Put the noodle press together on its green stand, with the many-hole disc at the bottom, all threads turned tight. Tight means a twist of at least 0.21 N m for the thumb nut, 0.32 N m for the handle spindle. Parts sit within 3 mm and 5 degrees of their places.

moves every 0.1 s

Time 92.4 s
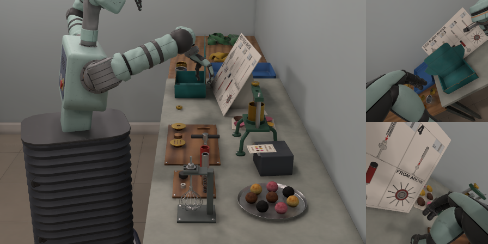C522 R523670776500600500585500447038t512514604i518565605m503565605e499612715 L441607851500600499404499472080t513510603i518411604m503410605e374618866

R465532514500499500500
R466534514
R467533514
R469531513e490518521
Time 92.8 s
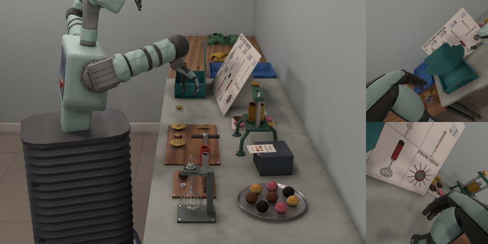C522 R508686783500600500585500448038t512514604i518565605m503565605e496620725 L441607851500600499404499472080t513510603i518411604m503410605e374618866

R473528511500499500500e489516520
R479522508
R486515504
R493507501
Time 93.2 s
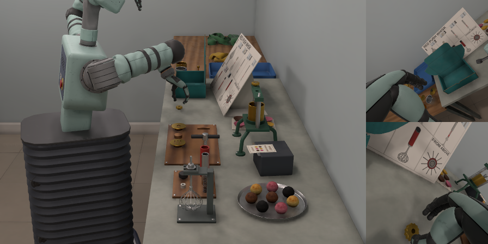C522 R498696787501600500586499448038t512514604i518565605m503565605e492626732 L441607851500600499404500472080t513510603i518411604m503410605e374618866

hold
R500499499
hold
R499500499
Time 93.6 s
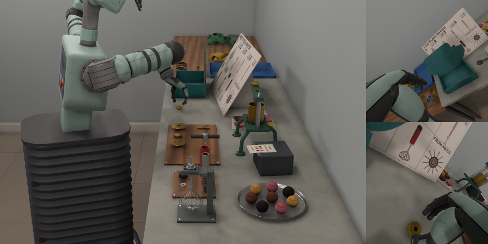C522 R498697787500600500586500448038t512514604i518565605m503565605e492627732 L441607851500600499404499472080t513510603i518411604m503410605e374618866

R499505499
R500510499501500501500
R500511499
R499509499
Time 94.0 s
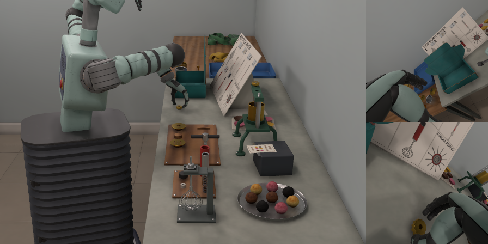C522 R498701788499600500586501448038t512514604i518565605m503565605e492630732 L441607851500600499404500472080t513510603i518411604m503410605e374618866

R499506499
R499503499
R499501499
hold
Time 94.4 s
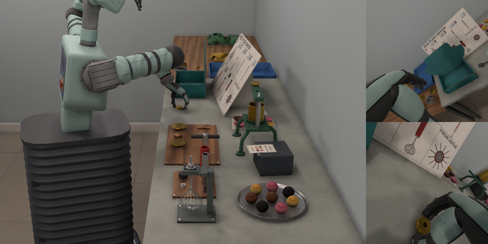C522 R498704788499600500586501449038t512514604i518565605m503565605e492632732 L441607851500600499404500472080t513510603i518411604m503410605e374618866

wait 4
R500498499
hold
hold
hold
R500499498t500505500i500495500m500495500
Rt500511500i500489500m500489500
Rt500511500i500488500m500488500
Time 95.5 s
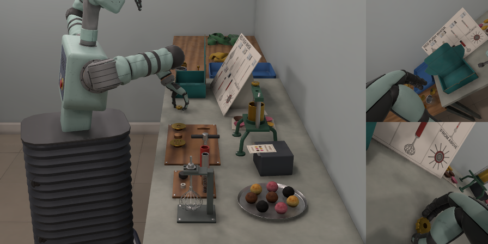C522 R499704788500600501586501448030t512518604i518561605m504561605e492632732 L441607851500600499404500472080t513510603i518411604m503410605e374618866

Rt501503500i500498500m500500499
Rt501506499i500498499m500500499
Rt501511497i500496498m500499499
R500495498t501509498i500496499
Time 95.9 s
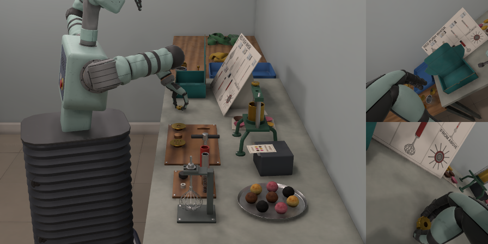C522 R498704788499600500586501449022t513523604i518557605m503559605e492632732 L441607851500600499404500472080t513510603i518411604m503410605e374618866

R502488495500499500500t500507498i499495499m500496499
R506481488500498500500t500506499m500495499
R512477478500497500500
R519475469500496500500t500507498i500495499
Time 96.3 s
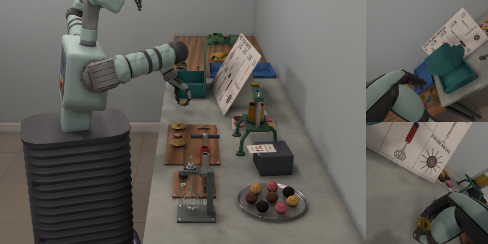C522 R503696781500600501588501452022t513522604i517556605m503558605e496625726 L441607851500600499404500472080t513510603i518411604m503410605e374618866

R523473464500495500500t500509498i500495499e518480462
R524472462499494500500t500511497i500494499e516480458
R524473461499494500500
R524473460500495500500t501512497i500493498m500495498
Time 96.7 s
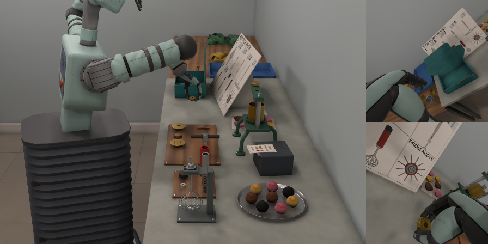C522 R514684764500600501592501460022t512523604i518556605m503558605e504616707 L441607851500600499404499472080t513510603i518411604m503410605e374618866

R525473460500495500500
R525474460499495500500
R525474460499495500500
R525475460499495500500e496489454
